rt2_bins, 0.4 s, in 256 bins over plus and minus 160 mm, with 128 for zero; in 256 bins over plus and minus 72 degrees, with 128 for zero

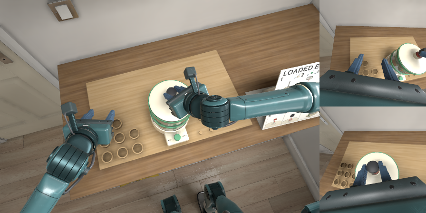R 533 32 1136, 67 24 -71, 34 -94 0, 33. L 517 263 1157, 69 -22 -69, -31 -95 0, 54. Base. Camera 293 134 1682, 35 -8 -93, -28 -96 -2

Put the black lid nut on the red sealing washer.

0 128 127 125 128 128 128 255 128 128 128 128 128 128 131 128 128 128
